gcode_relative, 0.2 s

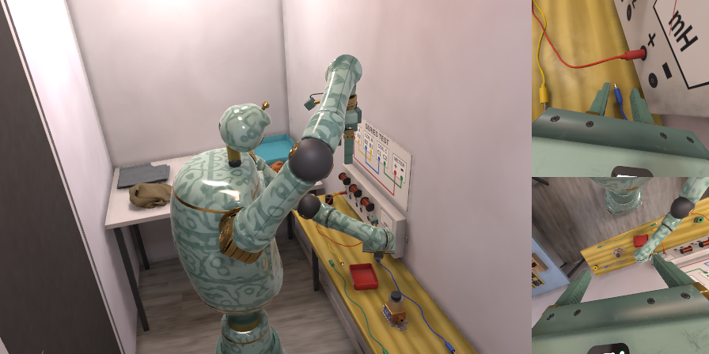R 333 -101 587, 0 0 -100, 0 100 0, 110. L 521 129 50, 18 65 -74, 96 -27 -1, 36. Base. Camera 80 -1139 1072, 3 89 -46, 99 -8 -8

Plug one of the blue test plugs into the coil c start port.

T2 G91 G1 X0.4 Y0.0 Z-0.6
